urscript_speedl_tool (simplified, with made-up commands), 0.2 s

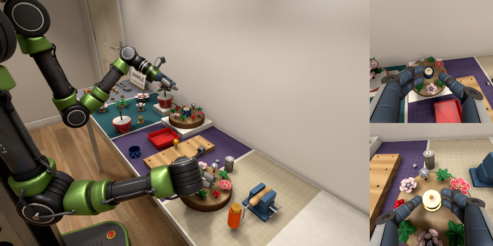R 63 530 547, 50 71 50, 70 0 -71, 36, tips 0 -27 145, 12 27 147, -12 26 147. L -59 365 975, 71 64 30, 39 0 -92, 26, tips 0 22 146, 12 -21 147, -12 -21 146. Base. Camera 597, 0 50 86, 100 1 0

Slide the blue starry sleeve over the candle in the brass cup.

right: speedl(in_tool([0.082, -0.046, -0.091, 0.00, 0.00, 0.00]), a=5)
right: rq_move(182)
right: set_thumb([0.000, 0.000, 0.000])
right: set_index([0.000, 0.000, 0.000])
right: set_middle([0.000, 0.000, 0.000])
left: speedl(in_tool([0.000, 0.000, 0.000, 0.00, 0.00, 0.00]), a=5)
left: rq_move(201)
left: set_thumb([0.000, 0.000, 0.000])
left: set_index([0.000, 0.000, 0.000])
left: set_middle([0.000, 0.000, 0.000])
set_base([0.000, 0.000, 0.00])
